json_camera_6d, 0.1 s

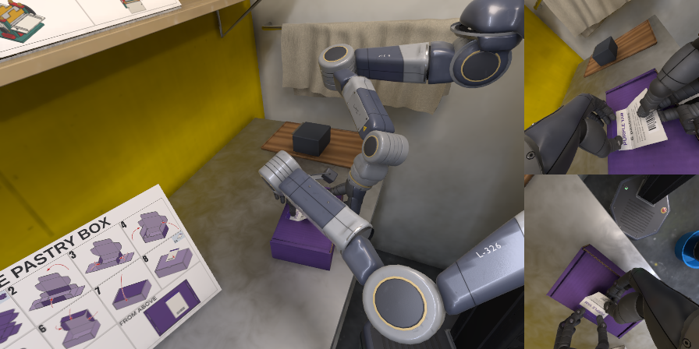R 156 80 749, -77 28 57, 55 74 38, 0, tips 16 40 124, 23 52 125, 7 50 122, -10 43 56, -22 42 51. L 84 87 785, 12 78 61, -6 62 -78, 31, tips 16 -24 124, 21 -70 126, 4 -70 125, -12 -70 122, -27 -73 109. Base. Camera 640, -12 -79 -61
{"right": {"position": [0.156, 0.080, 0.749], "rotation": [0.318, -0.612, 0.724, 0.554, 0.739, 0.382], "gripper": 0.000, "thumb": [0.016, 0.040, 0.124], "index": [0.023, 0.052, 0.125], "middle": [0.007, 0.050, 0.122], "ring": [-0.010, 0.043, 0.056], "little": [-0.022, 0.042, 0.051]}, "left": {"position": [0.084, 0.087, 0.785], "rotation": [0.991, -0.056, -0.126, -0.065, 0.618, -0.783], "gripper": 0.031, "thumb": [0.016, -0.024, 0.124], "index": [0.021, -0.070, 0.126], "middle": [0.004, -0.070, 0.125], "ring": [-0.012, -0.070, 0.122], "little": [-0.027, -0.073, 0.109]}, "base": [0.000, 0.000, 0.000]}

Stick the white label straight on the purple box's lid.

{"right": {"position": [0.156, 0.080, 0.749], "rotation": [0.319, -0.612, 0.724, 0.555, 0.740, 0.381], "gripper": 0.000, "thumb": [0.017, 0.050, 0.121], "index": [0.023, 0.049, 0.125], "middle": [0.006, 0.044, 0.119], "ring": [-0.010, 0.042, 0.056], "little": [-0.022, 0.042, 0.051]}, "left": {"position": [0.085, 0.093, 0.789], "rotation": [0.990, -0.057, -0.128, -0.066, 0.618, -0.783], "gripper": 0.031, "thumb": [0.015, -0.024, 0.125], "index": [0.021, -0.070, 0.125], "middle": [0.004, -0.070, 0.126], "ring": [-0.012, -0.070, 0.122], "little": [-0.027, -0.073, 0.109]}, "base": [0.000, 0.000, 0.000]}
